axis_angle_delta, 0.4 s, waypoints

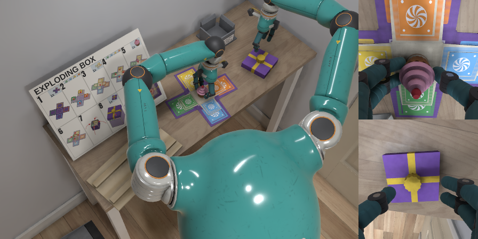R 600 -321 887, -1 -1 -100, 59 -80 0, 57, tips 0 -38 145, 12 37 146, -12 37 146. L 496 -49 812, -2 12 -99, -98 -21 0, 33, tips 0 25 146, 12 -24 147, -12 -25 147. Base. Camera -316 280 2021, 50 -14 -85, -28 -96 0

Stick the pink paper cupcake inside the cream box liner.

right position: 0.0 0.0 0.0; gripper: 5.8; thumb: 0.0 0.0 0.0; index: 0.0 0.0 0.0; middle: 0.0 0.0 0.0
left position: 0.0 0.0 -0.6; gripper: 3.1; thumb: 0.0 0.1 0.0; index: 0.0 0.0 0.1; middle: 0.0 0.0 0.1
base: 0.0 0.0 0.0
